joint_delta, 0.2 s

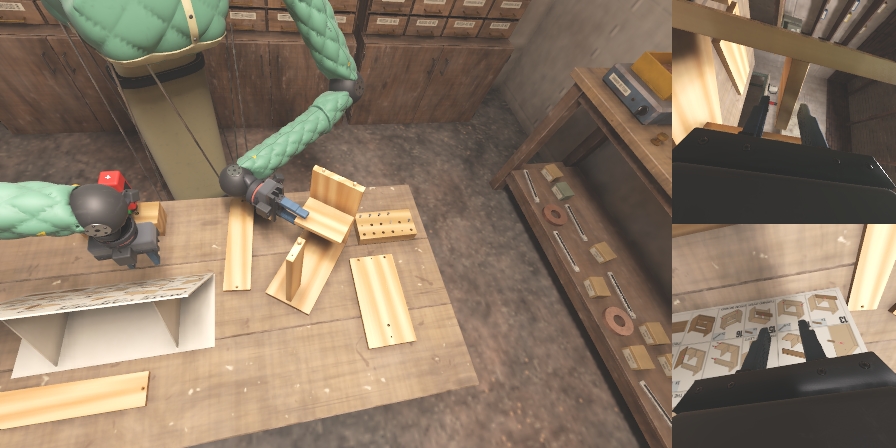R joints 75 63 -111 129 62 -69 94, 509 -278 150, 0 0 -100, 36 93 0, 40. L joints 21 29 -73 113 -63 -98 -1, 603 81 158, 91 41 0, 0 0 100, 40. Torso joints 888. Base. Camera 950 -181 868, -35 39 -85, 58 80 13

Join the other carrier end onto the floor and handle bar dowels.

L510506516486520523510500 B500500500
